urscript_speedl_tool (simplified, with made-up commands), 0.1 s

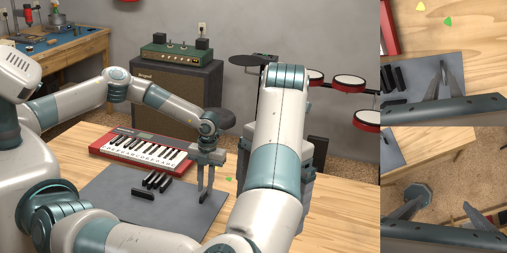R 162 504 672, 0 100 0, 63 0 -78, 128. L 74 870 1276, 0 100 0, 92 0 -38, 24. Base. Camera 1776, 1 44 90, 100 -2 0

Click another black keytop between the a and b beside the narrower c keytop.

right: speedl(in_tool([0.000, 0.000, 0.000, 0.00, 0.00, 0.00]), a=5)
right: rq_move(0)
left: speedl(in_tool([-0.001, 0.000, 0.008, 0.00, 0.00, 0.00]), a=5)
left: rq_move(207)
set_base([0.000, 0.000, 0.00])
